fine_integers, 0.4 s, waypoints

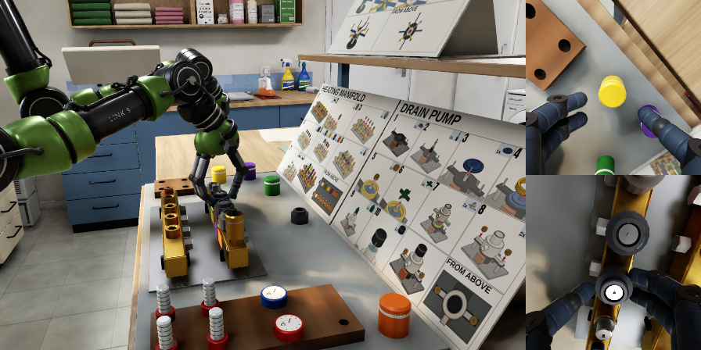R 510 41 90, 0 0 -100, -96 -29 0, 35, tips 0 -28 145, 12 24 147, -12 23 147. L 553 359 108, 0 0 -100, 76 65 0, 54, tips 0 36 145, 12 -35 146, -12 -35 146. Base. Camera 403 -755 377, 23 93 -30, 97 -25 -2
51002,4130,9024,25234,-18675,26,3463,0,-2824,14540,1152,2397,14697,-1151,2301,14704,55325,35865,10785,13183,28499,21,5354,0,3571,14529,1151,-3532,14626,-1152,-3455,14641,0,0,0

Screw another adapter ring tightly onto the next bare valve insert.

51072,3938,8994,18476,-25381,-50,1208,0,-470,13707,1152,489,14053,-1151,476,14088,55339,35880,10778,13205,28484,22,5373,0,3522,14504,1151,-3542,14619,-1151,-3463,14646,1,-3,-2
